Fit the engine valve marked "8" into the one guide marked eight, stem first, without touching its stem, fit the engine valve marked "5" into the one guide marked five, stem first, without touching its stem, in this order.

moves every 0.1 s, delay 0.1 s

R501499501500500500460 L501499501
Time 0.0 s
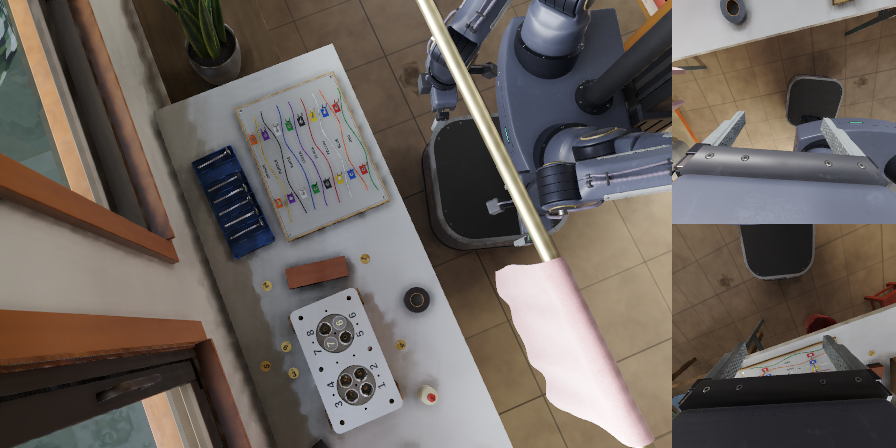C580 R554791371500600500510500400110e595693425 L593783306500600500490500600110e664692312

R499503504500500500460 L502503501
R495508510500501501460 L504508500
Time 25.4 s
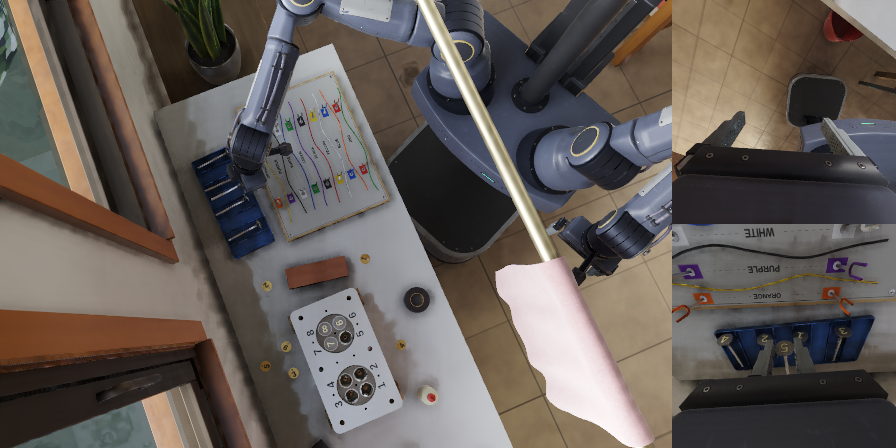C580 R444828335480597490541500409026e483755413 L623792287500600500428500570110e669692335

R529473479504522488500
R531474477503524486500
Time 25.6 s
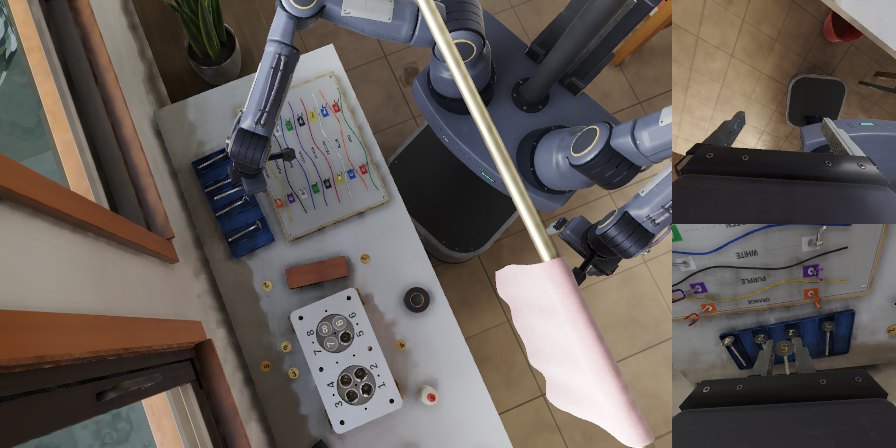C580 R450820331488599496526500403026e483751405 L623792287500600500428500570110e669692335

R532475476502524485500e502498471
R532476476500523485500
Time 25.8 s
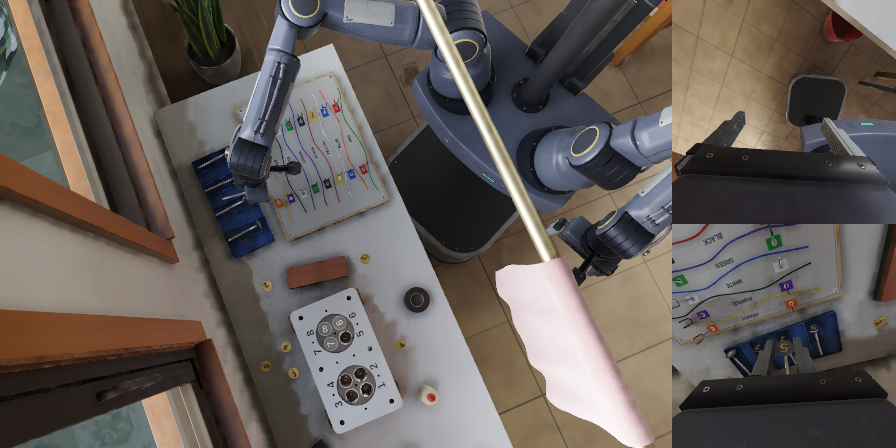C580 R455816327495600499512500401026e483750401 L623792287500600500428500570110e669692335

R532476475499523485500
R532475473498524485500
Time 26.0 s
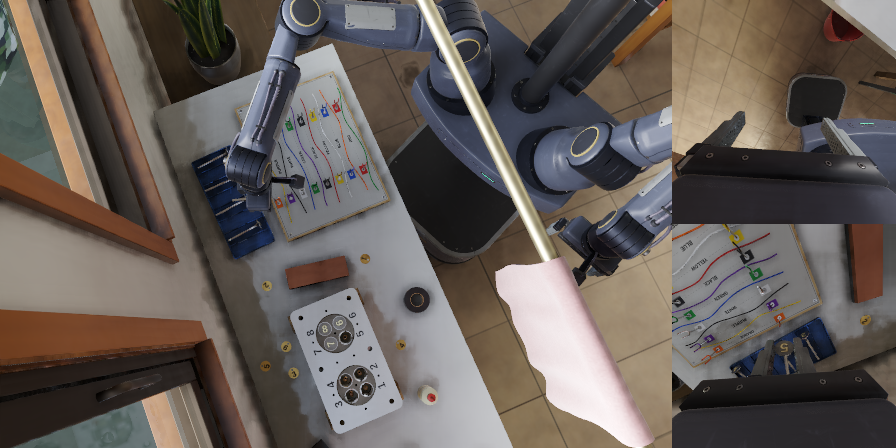C580 R462811322506600499496500400026e483750396 L623792287500600500428500570110e669692335

R532476470497523485500e502502484
R532476467495523485500e501504486
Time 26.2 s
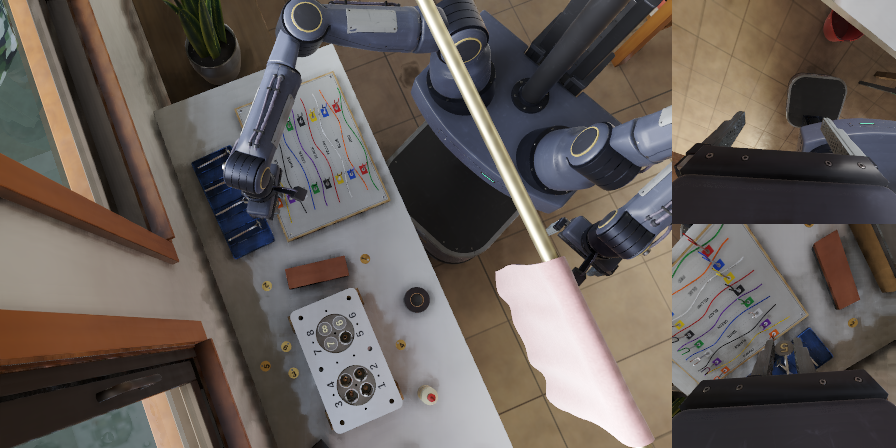C580 R468806316516599496478500402026e484749392 L623792287500600500428500570110e669692335

R532476463493523485500e501503488
R531476459492523486500e502502489
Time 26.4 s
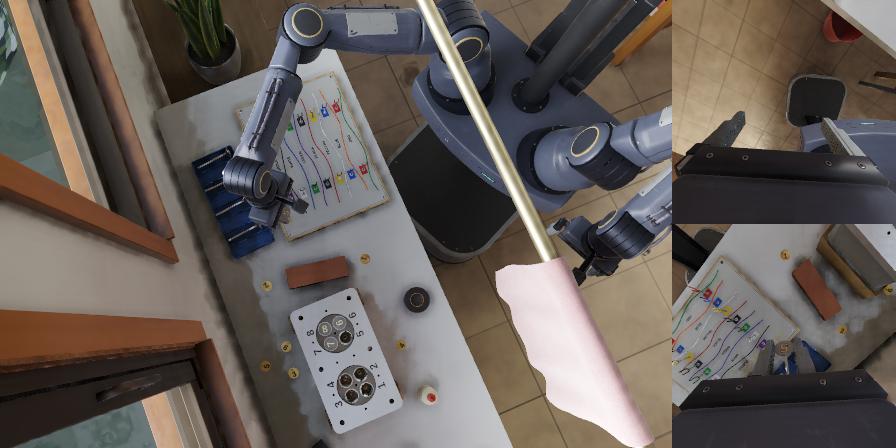C580 R475801309526596490462500407026e484749389 L623792287500600500428500570110e669692335

R531478455491522486500e502503487
R530479451490521486500e502505486
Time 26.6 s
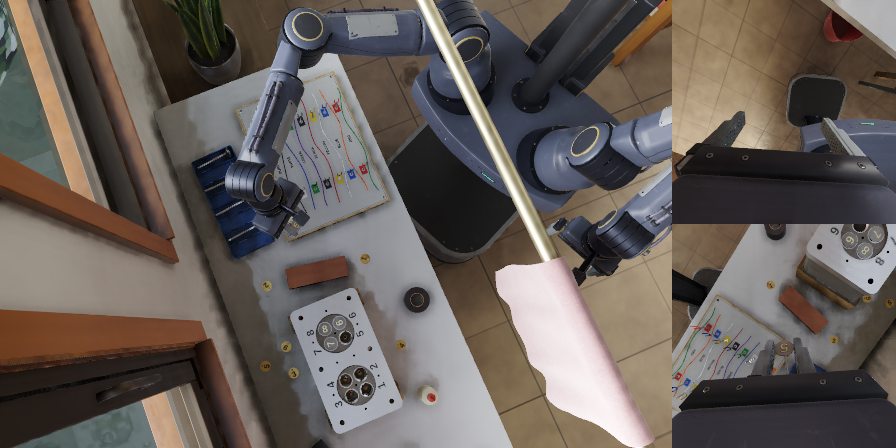C580 R481796301532592480447500415026e485750387 L623792287500600500428500570110e669692335

R527481449489519488500e503505486
R526482447489518489500e504506484
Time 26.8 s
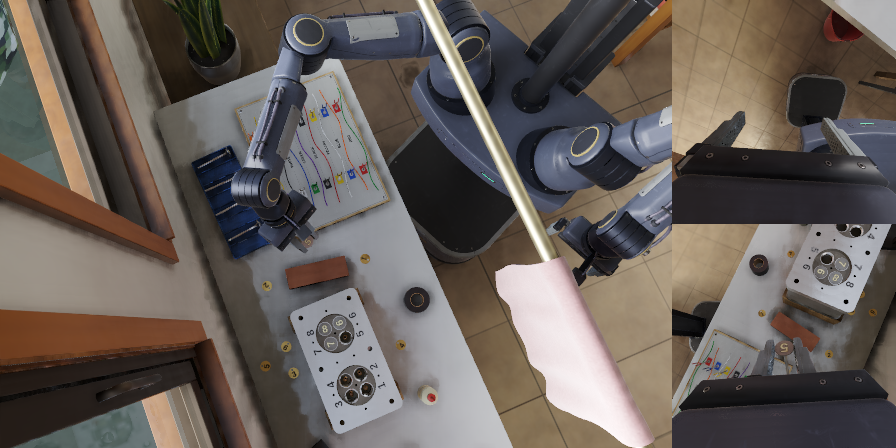C580 R487792290538587468435500424026e485750384 L623792287500600500428500570110e669692335

R525483446488517490500e504507481
R523483446488516491500e505508481
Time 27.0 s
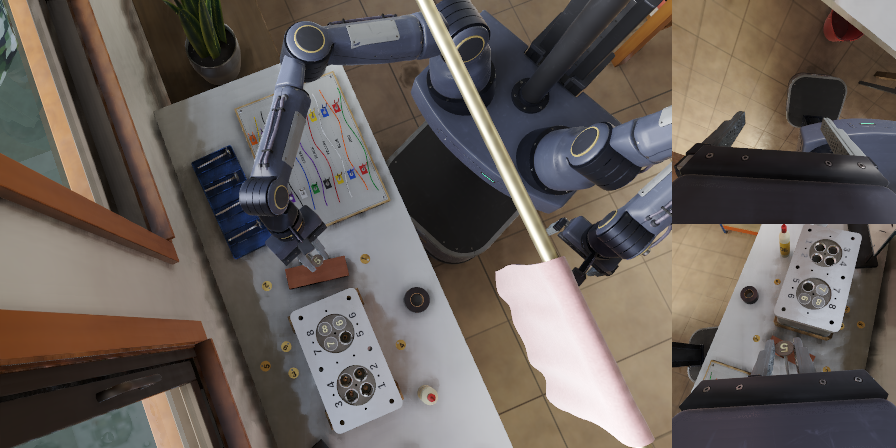C580 R492789279539581457426500433026e486751380 L624792287500600500428500570110e669692335

R520485451488515493500
R517487458489513494500
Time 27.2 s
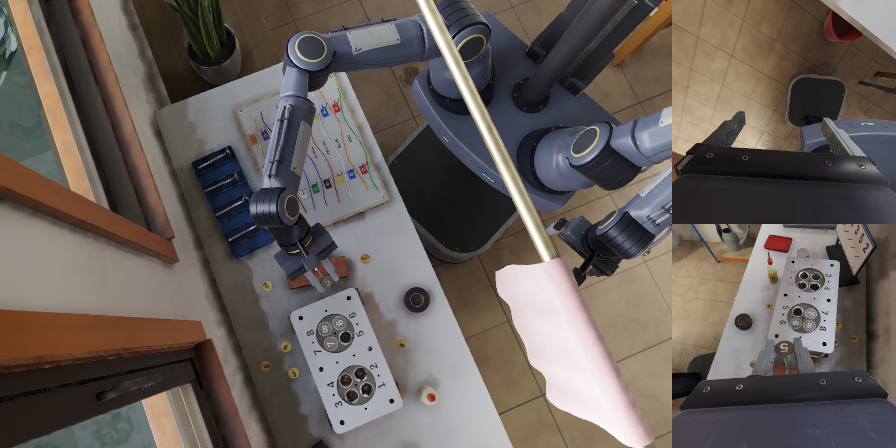C580 R497785268539574446418501442026e487753376 L623792287500600500428500570110e669691335

R512491470492509496500
R508494480494506498500
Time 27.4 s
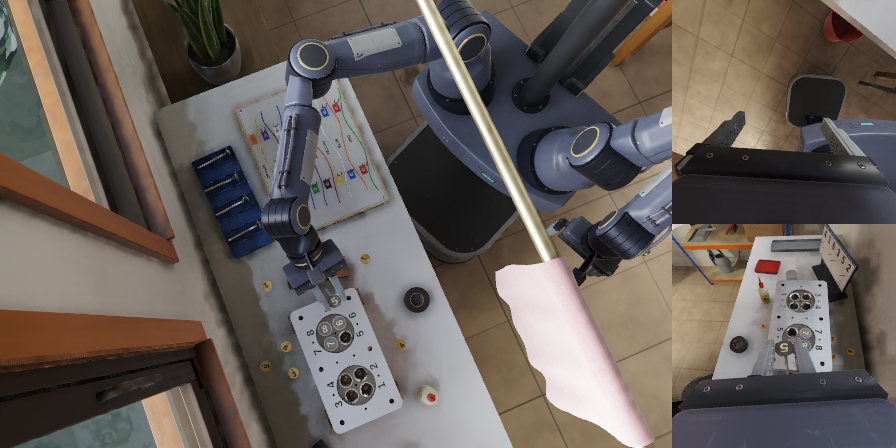C580 R500782258537568437413501450026e488753373 L623792287500600500428500570110e669691335

R503497491
R501499498499501500500
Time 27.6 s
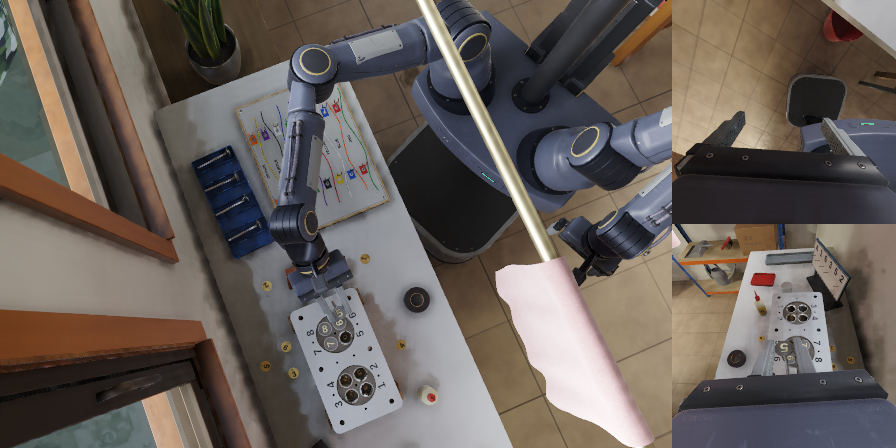C580 R502781253535565432411500454026e489753371 L624792287500600500428500570110e669691335

hold
hold
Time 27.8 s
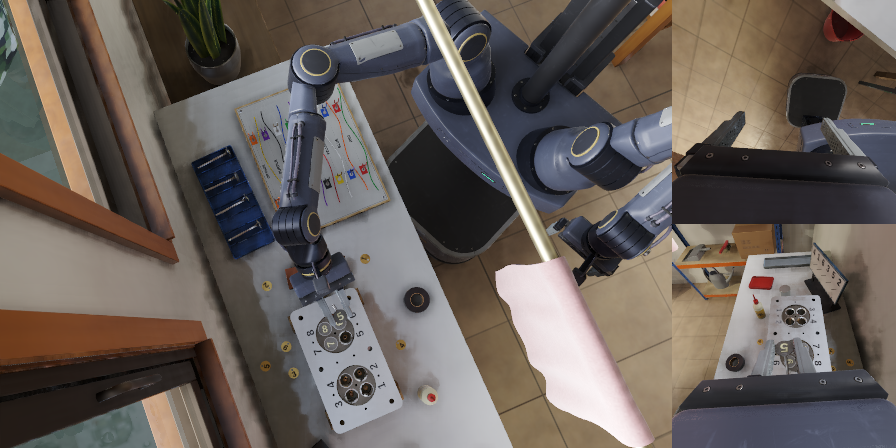C580 R502781253535564431411500455026e489753370 L624792287500600500428500570110e669691335

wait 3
R502500499498502499500
R503501495495503498500
